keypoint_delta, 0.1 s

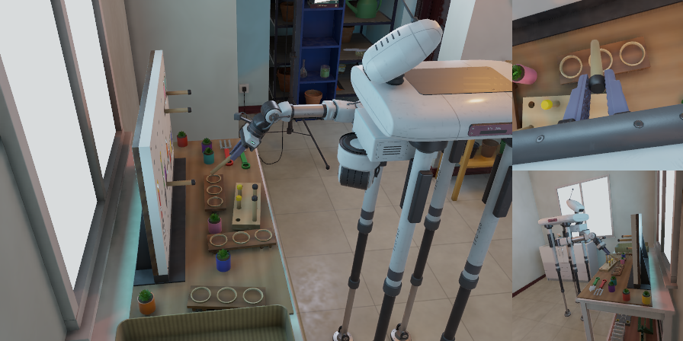R -83 926 1506, -63 78 -7, -12 0 99, 19. Base. Camera 1116, 0 55 83, 100 0 0

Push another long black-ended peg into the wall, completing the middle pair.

R491511498471475517476474479 B500500500
